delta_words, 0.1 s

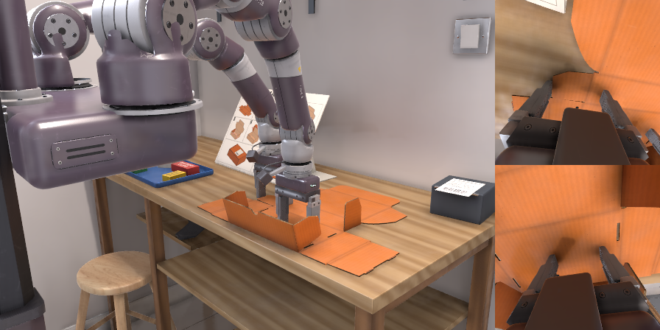R 103 413 968, 0 100 0, 66 0 -75, 81. L 60 410 1163, 2 100 -3, 66 -4 -75, 93. Base. Camera 428, -1 26 96, 100 3 0

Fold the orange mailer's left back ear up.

R left 1 down 8 near 2 tipnear 1 open 1 L right 3 up 7 near 2 tipaway 0 close 1 B500500500
